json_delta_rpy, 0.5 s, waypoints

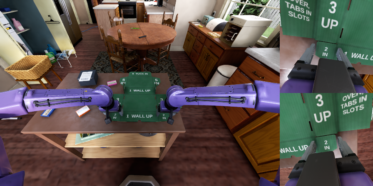R 479 -135 818, 20 5 -98, 2 -100 -5, 74. L 472 164 819, 21 -5 -98, 3 -100 5, 75. Base. Head 2 46. Camera 131 2 1350, 70 2 -72, 3 -100 0

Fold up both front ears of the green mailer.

{"right": {"position": {"x": -0.1, "y": 11.1, "z": -0.1}, "rotation": {"roll": -4.1, "pitch": -0.2, "yaw": 0.0}}, "left": {"position": {"x": 0.8, "y": -11.1, "z": -0.5}, "rotation": {"roll": 4.3, "pitch": 0.1, "yaw": 0.1}}}
